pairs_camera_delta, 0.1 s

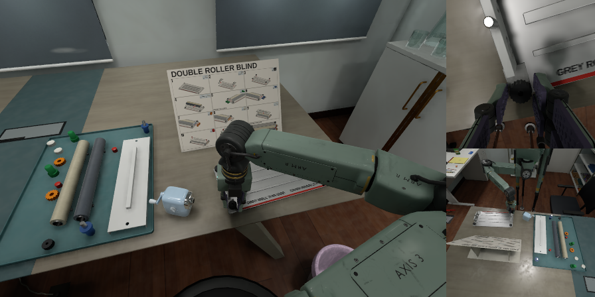R 28 158 627, 0 71 70, 100 -1 1, 29. Base. Head 2 45. Camera 1344, 0 -71 -70

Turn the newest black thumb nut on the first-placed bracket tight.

position x=+0 y=+0 z=+0 rotation rx=+0.0 ry=-19.9 rz=-19.7 | base forward=+0 left=+0 turn_left=+0.0 | head pan=+0.1 tilt=+0.1
